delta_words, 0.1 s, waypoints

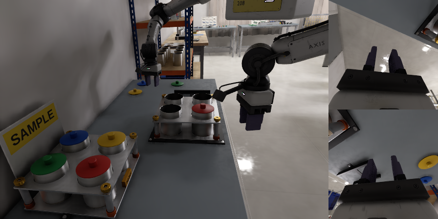R -83 347 1089, 0 100 0, -92 0 40, 39. L 224 293 517, 0 100 0, -5 0 100, 32. Base. Camera 471, -2 42 91, 100 5 0

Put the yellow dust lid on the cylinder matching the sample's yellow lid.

R left 73 down 23 away 110 tipaway 0 L right 0 B500500500
